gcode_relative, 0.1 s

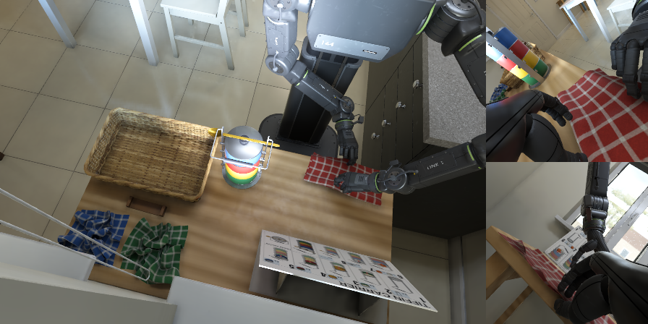R 257 142 3, 65 18 -74, 71 21 67, 9, tips 13 30 103, 19 52 104, 5 52 105, -8 34 54, -18 33 49. L 375 130 48, -1 -3 -100, 14 99 -3, 46, tips 13 -10 104, 20 -68 105, 5 -68 105, -8 -34 56, -18 -33 50. Base. Camera 842 -171 1069, -42 -5 -91, -22 97 4

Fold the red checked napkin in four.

T1 G91 G1 X0.6 Y0.2 Z0.0 A0.0 B0.0 C0.0 S2.5
T2 G91 G1 X-1.1 Y-1.5 Z-4.1 A0.0 B0.0 C0.0 S46.0
